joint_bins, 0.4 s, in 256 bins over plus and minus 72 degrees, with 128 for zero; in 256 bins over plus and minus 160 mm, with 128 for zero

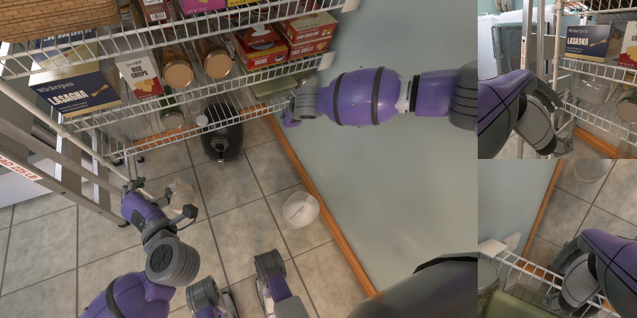R joints 94 58 -97 91 30 -46 -104, 588 -365 598, 91 -21 -35, -36 0 -93, 42, tips 15 18 124, 23 75 125, 7 75 126, -10 40 66. L joints 30 31 -55 125 -55 -85 126, 420 120 652, 68 -18 -71, -52 -80 -30, 50, tips 15 -14 124, 24 -79 125, 7 -79 126, -10 -40 66. Torso joints 263. Camera 188 -23 1125, 44 -17 -88, -35 -94 0

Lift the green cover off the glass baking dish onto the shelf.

133 114 128 103 145 133 112 112 128 128 128 128 128 128 128 128 128 128 128 128 128 128 128 128 128 128 128 135 128 128 128 128 128 128 128 128 128 128 128 128 128
